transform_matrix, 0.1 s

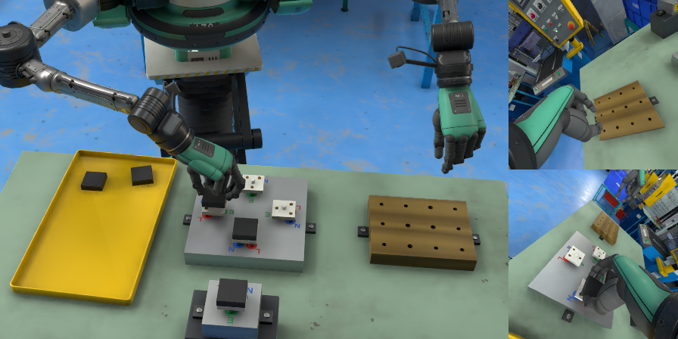R 525 -23 86, 0 0 -100, 24 97 0, 38, tips 15 20 124, 23 73 125, 6 73 125, -10 43 56, -22 41 51. L 587 392 165, -1 1 -100, -100 2 1, 13, tips 15 -27 124, 15 -67 126, 7 -44 74, -10 -40 66, -21 -39 60. Base. Camera 1456 -86 997, -73 11 -68, 15 99 0
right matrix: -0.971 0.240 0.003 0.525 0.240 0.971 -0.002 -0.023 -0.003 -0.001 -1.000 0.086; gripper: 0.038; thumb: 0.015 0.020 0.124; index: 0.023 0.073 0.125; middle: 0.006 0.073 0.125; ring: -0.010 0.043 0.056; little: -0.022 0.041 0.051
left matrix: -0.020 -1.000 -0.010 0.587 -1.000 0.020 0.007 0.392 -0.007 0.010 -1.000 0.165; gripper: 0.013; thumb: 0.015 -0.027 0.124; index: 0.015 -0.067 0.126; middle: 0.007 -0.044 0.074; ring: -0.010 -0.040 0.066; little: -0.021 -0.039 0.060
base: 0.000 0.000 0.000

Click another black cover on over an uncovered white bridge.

right matrix: -0.969 0.249 0.003 0.524 0.249 0.969 -0.002 -0.024 -0.003 -0.001 -1.000 0.083; gripper: 0.023; thumb: 0.018 0.054 0.113; index: 0.022 0.054 0.120; middle: 0.005 0.057 0.119; ring: -0.010 0.042 0.056; little: -0.021 0.041 0.052
left matrix: -0.021 -1.000 -0.010 0.587 -1.000 0.020 0.007 0.392 -0.007 0.010 -1.000 0.165; middle: 0.006 -0.044 0.073; ring: -0.010 -0.040 0.067
